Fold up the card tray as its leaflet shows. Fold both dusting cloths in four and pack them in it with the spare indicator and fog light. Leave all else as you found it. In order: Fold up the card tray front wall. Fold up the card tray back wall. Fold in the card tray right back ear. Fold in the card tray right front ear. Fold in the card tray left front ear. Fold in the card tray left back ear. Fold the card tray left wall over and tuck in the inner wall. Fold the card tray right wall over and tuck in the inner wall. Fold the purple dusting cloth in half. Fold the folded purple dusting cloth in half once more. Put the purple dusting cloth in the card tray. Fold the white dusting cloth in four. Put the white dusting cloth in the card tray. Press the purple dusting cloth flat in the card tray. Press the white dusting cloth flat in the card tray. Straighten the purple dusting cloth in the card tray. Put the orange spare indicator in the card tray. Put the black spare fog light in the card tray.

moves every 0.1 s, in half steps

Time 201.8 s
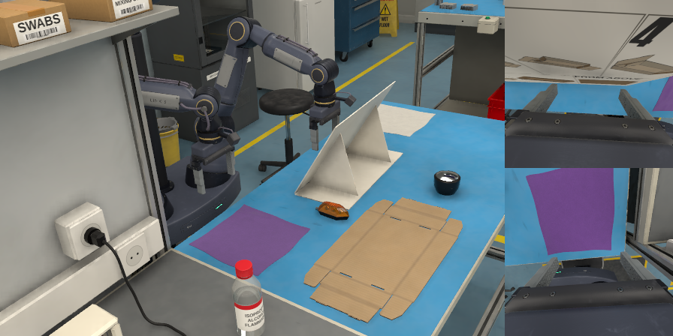C528 R459677564500600500438500422110e383602567 L541687636500600500438500422110e482605682

R498498501 L498498501
R498496501 L498496501
R498488501e500488500 L498486501e500488500
R498476501e500474500 L498474501e500474500
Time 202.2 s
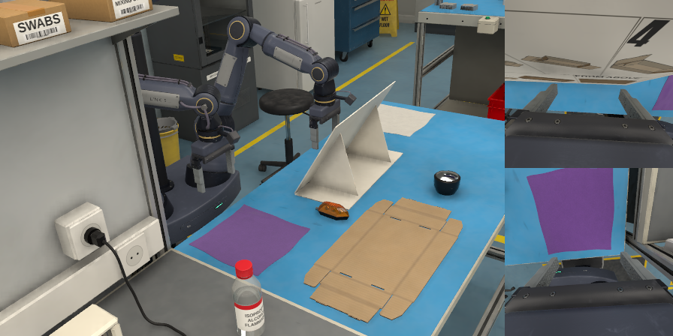C528 R459675564500600500438500422110e383601567 L541685636500600500438500422110e482604682

R498462501e502462499 L498462501e502462499
R498454501e500458500 L498454501e500458500
R498446501e498458501 L498446501e498458501
R498448501e498458501 L498448501e498458501
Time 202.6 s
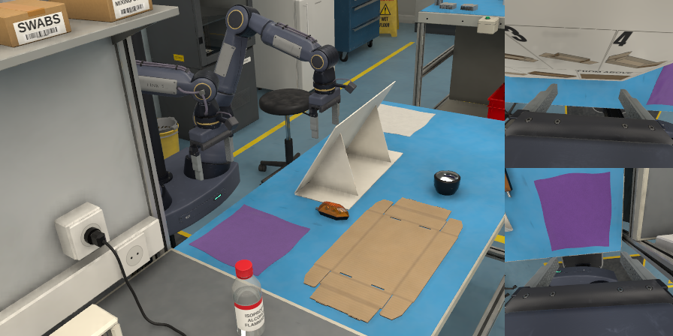C528 R459665564500600500438500422110e382593567 L541675636500600500438500422110e481596682

R498454501e500458500 L498454501e500458500
R498460501e502458499 L498458501e502458499
R498458501e500456500 L498456501e500456500
R498456501e500456500 L498454501e500456500
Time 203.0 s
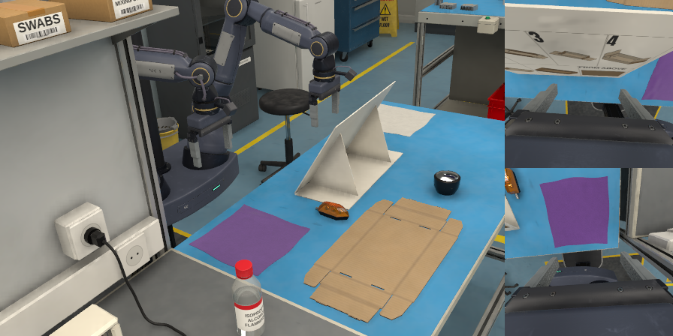C528 R459656564500600500438500421110e382584567 L541666636500600500438500422110e481587682

R498456501e500458500 L498456501e500458500
R498458501e500458500 L498460501e502458499
R498456501e500458500 L498456501e500458500
R498460501e500458500 L498458501e500458500
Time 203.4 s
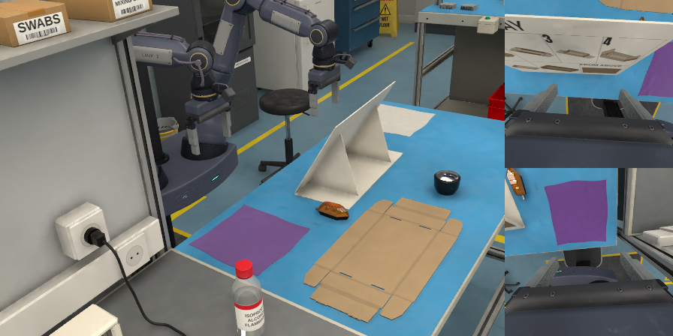C528 R459647564500600500438500421110e382575567 L541657636500600500438500422110e481578682

R498458501e500458500 L498456501e500458500
R496458501e500458500 L498458501e500458500
R496458501e499458498 L498458501e500458500
R498458501e502458499 L496458501e500458500
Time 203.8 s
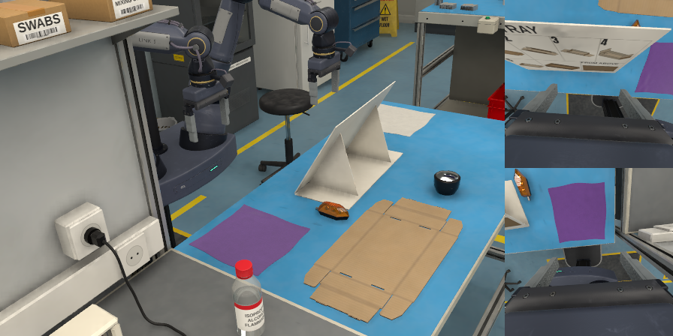C528 R459639564500600500438500421110e382566567 L541649636500600500438500422110e481569682

R498460501e502458499 L496460501e502458499
R498464501e502458499 L498464501e503458497
R498476501e502466499 L498476501e503468497
hold
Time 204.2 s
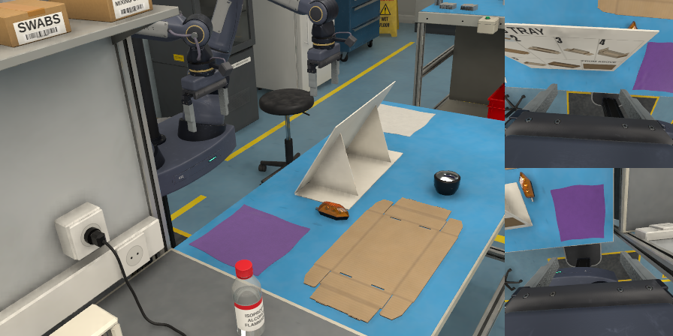C528 R459632564500600500438500421110e383557567 L541642636500600500438500422110e482560682

hold
hold
hold
hold
hold
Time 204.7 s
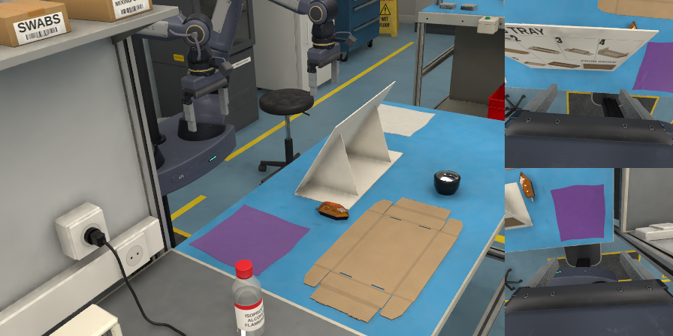C528 R459632564500600500438500421110e383557567 L541642636500600500438500422110e482560682

B504507500
B510520500
B517533500
B522543500
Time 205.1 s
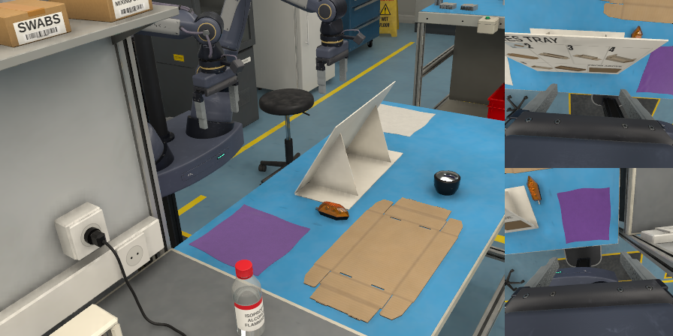C528 R469632568500600500438500422110e390557570 L550642640500600500438500422110e489560686

B525549500
B524547499
B520539499
B515528500
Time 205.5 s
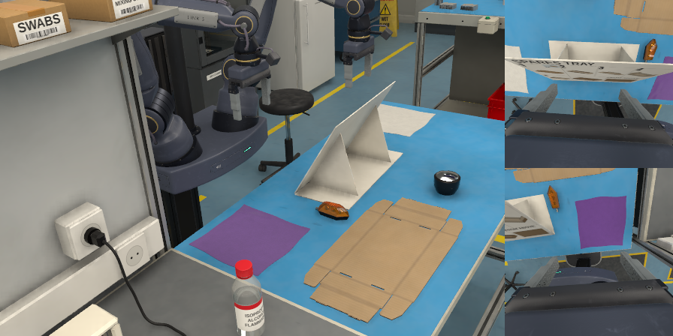C528 R489632577500600500438500422110e410557579 L570642649499600500438500422110e509560694

B508513500
B509503500
B519499500
B534499500
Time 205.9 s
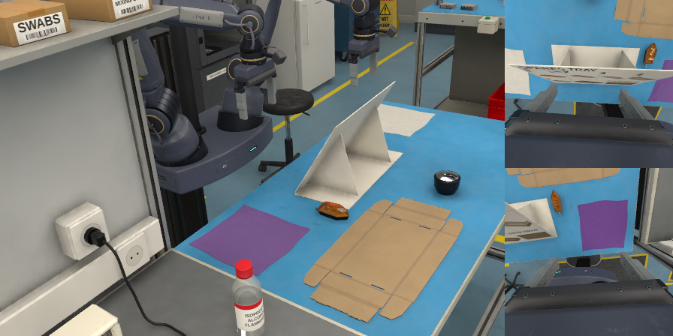C528 R492631574500600500438500422110e415557578 L574641646500600500438500422110e515560694

B548500499
B557500499
B559500500
B557500500
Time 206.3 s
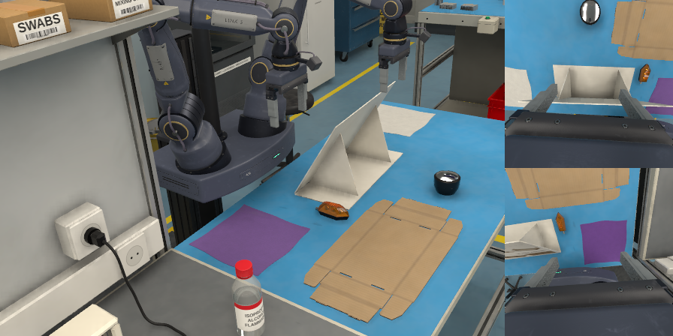C528 R510632561500600500438500422110e433557565 L592642633500600500438500422110e533560680

B551500499
B540500499
B525500500
B510500500
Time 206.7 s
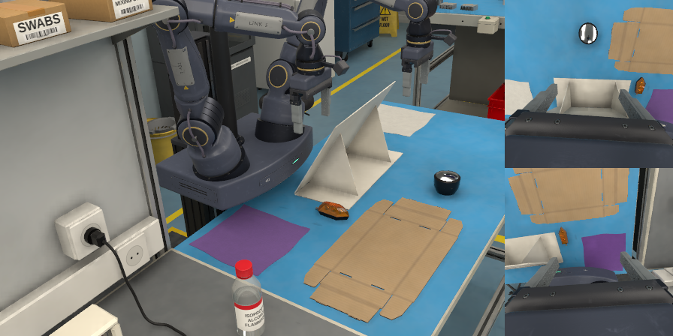C528 R524632550500600500438500422110e446557554 L606642622500600500438500422110e546560669

hold
hold
hold
hold
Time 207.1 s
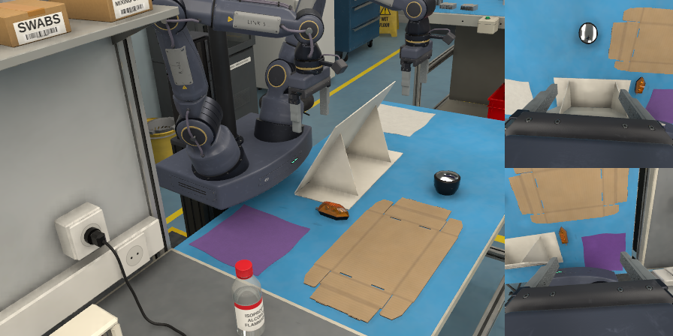C528 R523632550500600500438500422110e447557554 L605642622500600500438500422110e546560669

R499500498
hold
hold
hold
hold
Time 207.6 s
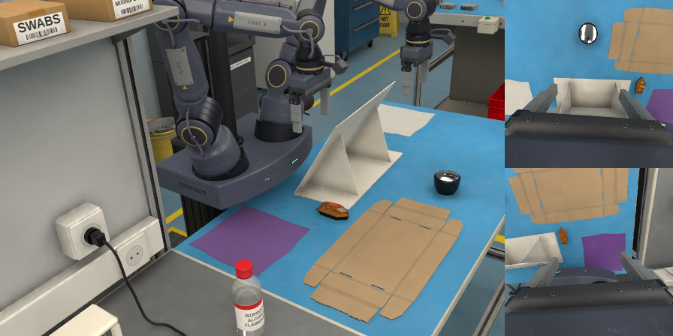C528 R523632550500600500438500422110e447557554 L605642622500600500438500422110e546560669

R500504500500496500500 L496502495
R499508498500492500500 L494506487
R502518495500484500500 L488514472
R506526494497478499500 L485520461
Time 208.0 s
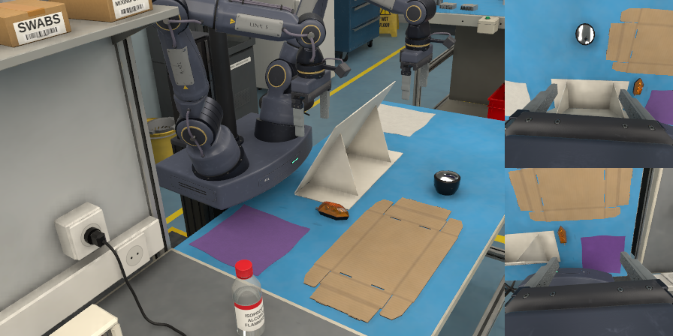C528 R524635550500600500445500417110e448557553 L604644618500600500438500422110e547560667

R508534493497472499500 L483526451
R508538491497468499500 L481530445
R509542490498466501500 L478532442500498500500
R509540490498464501500 L477532440
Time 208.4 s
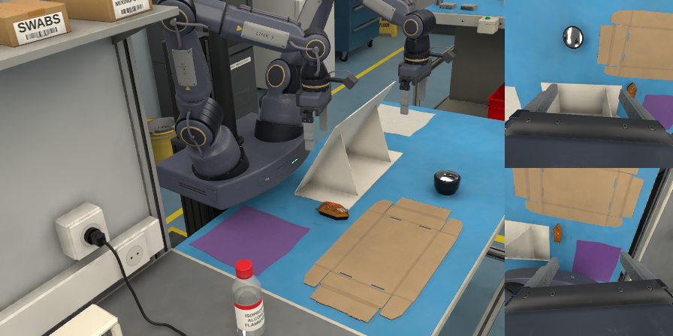C528 R526642548500600499462499407110e452558552 L601650608500600500438500421110e551562661

R509540490499464498500 L479532439
R509540490499466498500 L480530441
R509540490497466499500 L478532442
R509540490497466499500 L481532443
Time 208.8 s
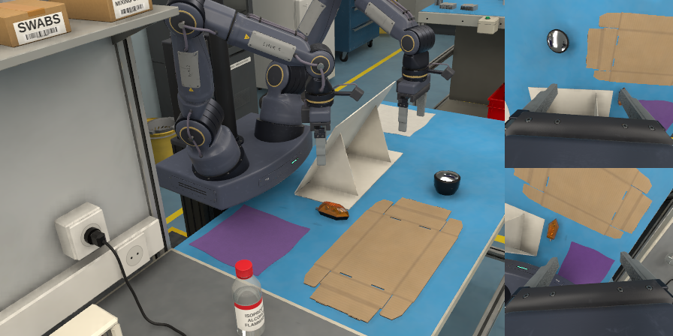C528 R529651545501600498487498401110e457559549 L597657595500600500438500421110e555564652

R510540492497466499500 L480532441
R509540490498468501500 L480530441499498498500
R510540492498466501500 L478530442
R510540492497466499500 L480532441
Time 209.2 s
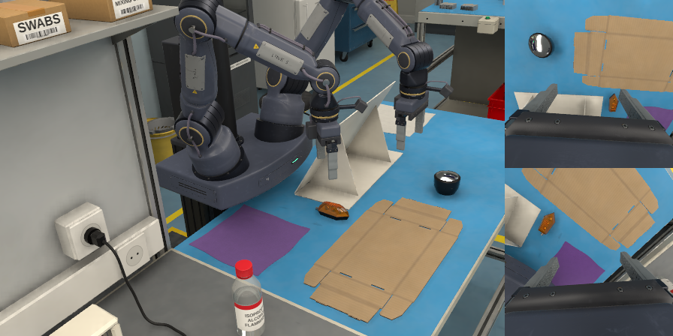C528 R531660543501600497513497401110e463561546 L593664582500600501439501421110e558568642

R509538490499466498500 L481534445498500501500
R509540490499466498500 L480538448
R510540492497466499500 L481542450
R510538492497466499500 L483546455
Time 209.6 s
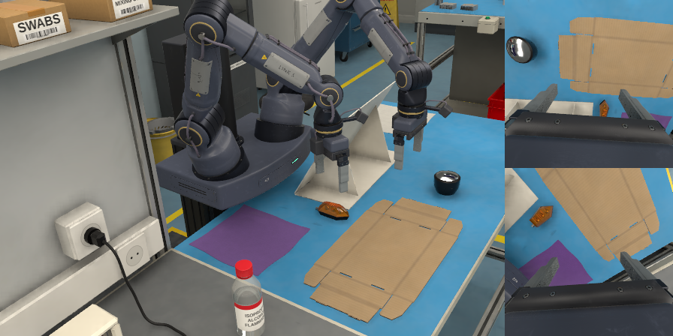C528 R534670541503600496540495408110e469563543 L588674569500600500439500421110e561573631

R510540492498466501500 L486550458
R509540490498466501500 L485554463500498500500
R509540490497466499500 L487558467
R510542492497468499500 L488560470
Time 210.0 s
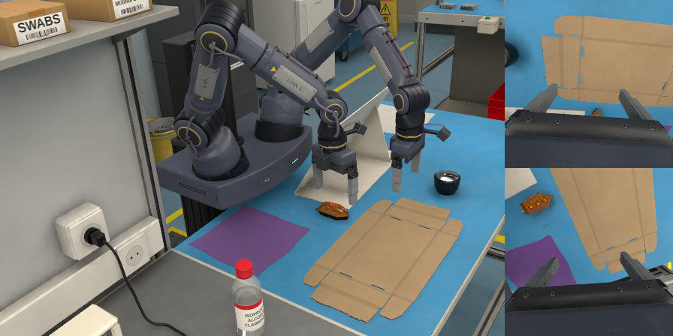C528 R537679539504600496562494422110e475567538 L586686561500600501440500420110e563580621

R513548494497468499500 L490560476
R514558491497468499500 L490564482
R513572494499472498500 L492564484
R511588496500478500500 L493566485
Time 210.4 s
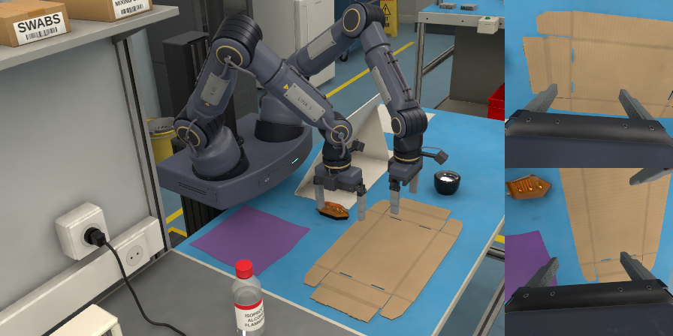C528 R540693537505600496577493437110e483574534 L584700557500600500440500420110e564588613

R512594498498488501500 L491566486
R511592502 L492566488
R508584504 L492560488
R507570502499500498500 L492552490
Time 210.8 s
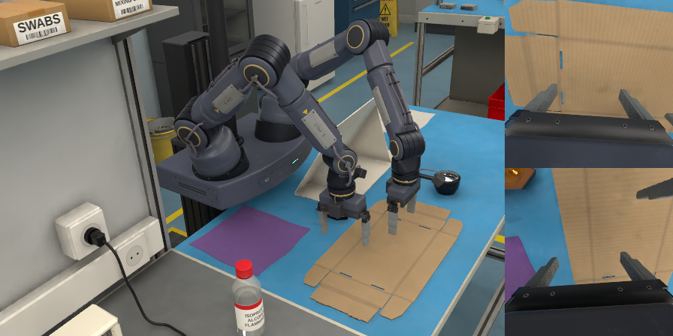C528 R542710537505600496580494440110e497585532 L583712554499600501440500420110e566597606

R505548502 L496536493
R503530503 L497522497
R501512502
L498500501
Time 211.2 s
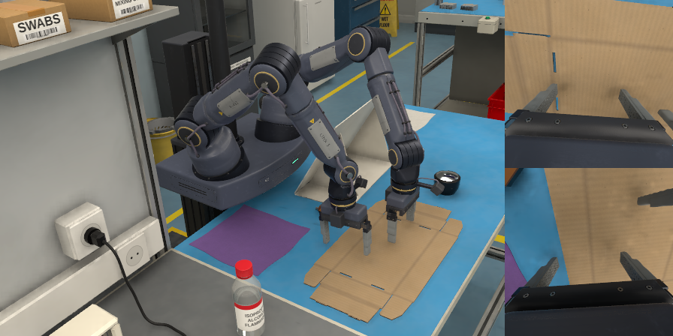C528 R543718537506600496580493440110e502590532 L582718553500600500440500420110e566601603

R498498501
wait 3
R499498503
L499496503
hold
hold
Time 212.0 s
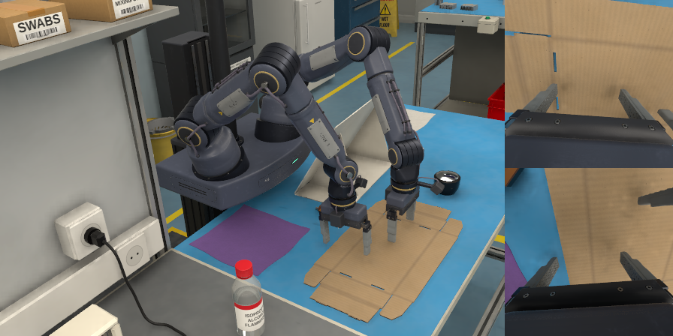C528 R543717537506600496580493440110e502590532 L582717553500600500440500420110e566600603

hold
L498502501
L498508501
L499512503
L501512502
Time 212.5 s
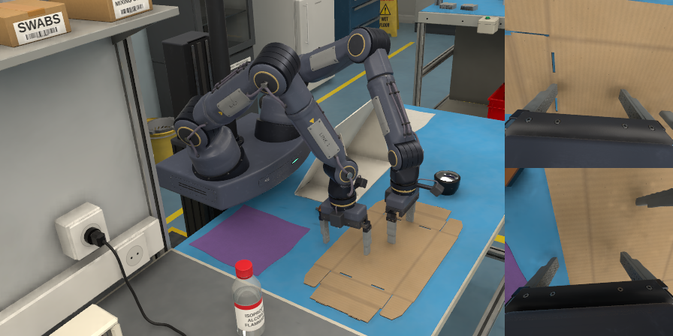C528 R543717537506600496580493440110e502590532 L582719553500600500440500420110e566601603

L499514503
L498514501
L498512501
L498514501
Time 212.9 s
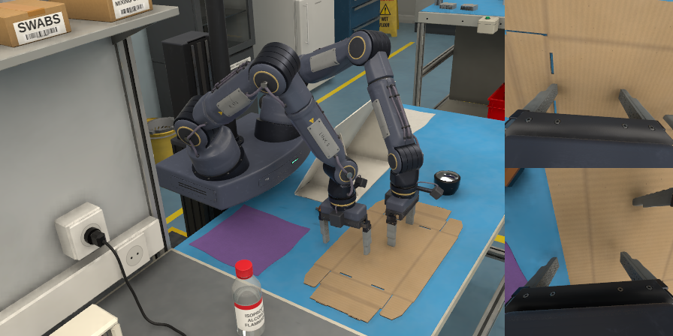C528 R543717537506600495580493440110e502590532 L582721553500600500440500420110e566603602

L498518501
hold
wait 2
L498520501
hold
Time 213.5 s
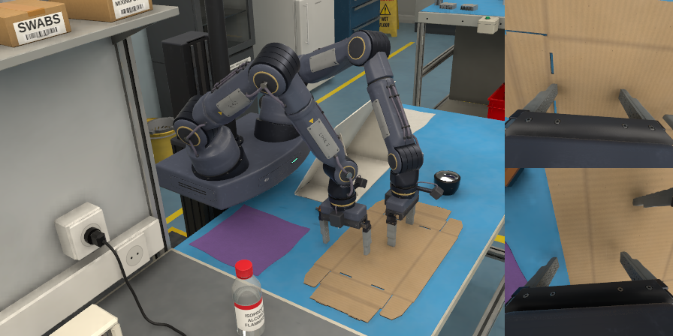C528 R543717537506600496580493440110e502590532 L582721553500600500440500420110e566603602

L498518501
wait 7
R500500500
R500502500
R500506500
R502508499
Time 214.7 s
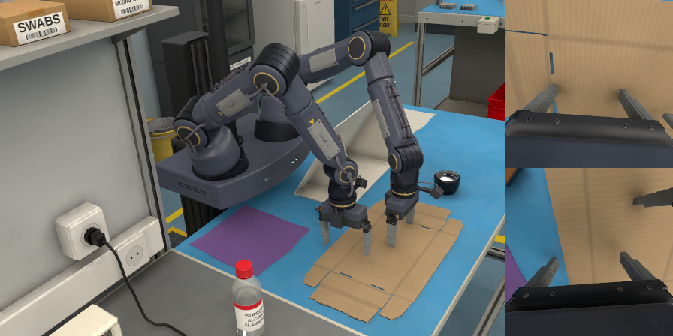C528 R543718537506600496580493440110e503591532 L582721553500600500440500420110e566603602

R502508499
R501506497
R499506498
hold
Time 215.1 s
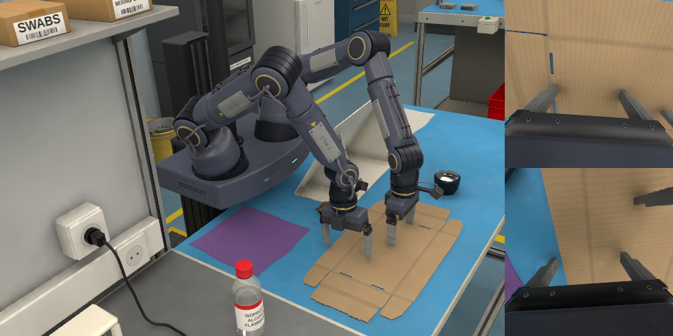C528 R543720537506600496580493440110e504592532 L582721553500600500440500420110e566603602

R501502502
hold
R500502500
hold
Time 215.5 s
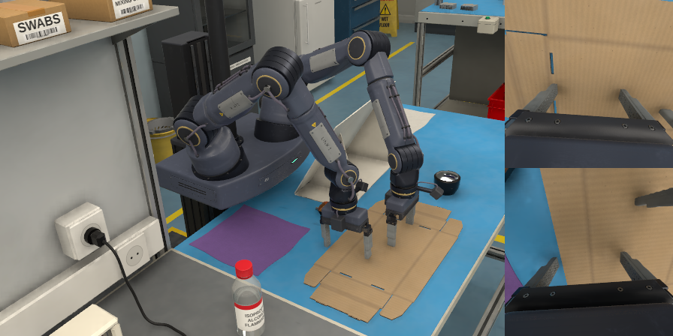C528 R543720537506600496580493440110e504593532 L582721553500600500440500420110e566603602

R498502501
R500500500
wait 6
R501498497
R505498496
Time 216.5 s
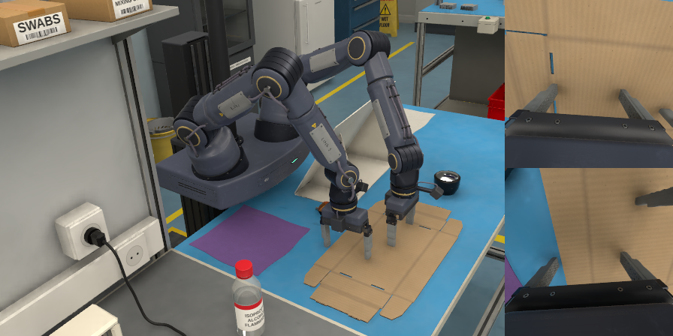C528 R543720537506600496580493440110e504593531 L582721553500600500440500420110e566603602

R507500496
R507500496
R507498496
R507498496
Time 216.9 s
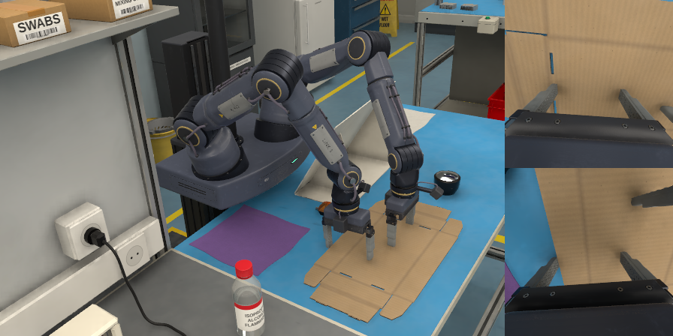C528 R544721536505600496580494440110e504594531 L582721553500600500440500420110e566603602

hold
hold
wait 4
R505496496
R505494496
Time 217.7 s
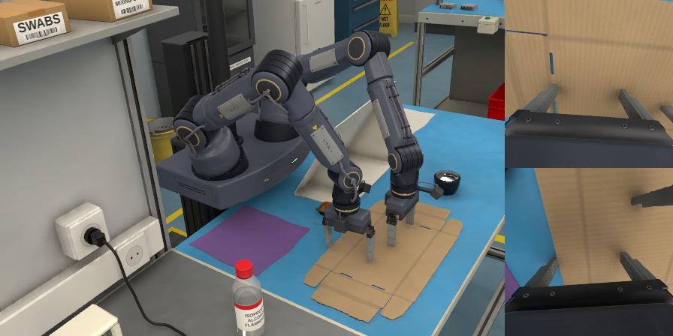C528 R545720536505600496580494440110e504594530 L582721553500600500440500420110e566603602

R506494498
R504492499
R506492498
R506492498
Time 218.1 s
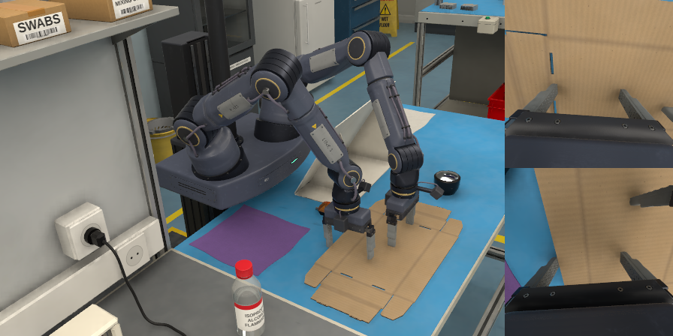C528 R545720536505600496580494440110e503593530 L582721553500600500440500420110e566603602

R506490498
R505490496
R499494498
R502494499 L499518503
